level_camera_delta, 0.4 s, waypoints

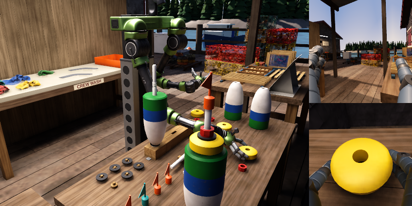R 493 693 1121, 75 50 -43, -50 0 -87, 93, tips 0 -55 145, 12 55 147, -12 55 146. L 377 414 1899, 21 -38 90, 98 12 -17, 126, tips 0 75 145, 12 -74 147, -12 -74 147. Base. Camera 726, 0 34 94, 100 1 0

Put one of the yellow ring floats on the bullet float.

R490412480483503497485t500517500i500486500m500484501 L500500500500500500500 B500500500
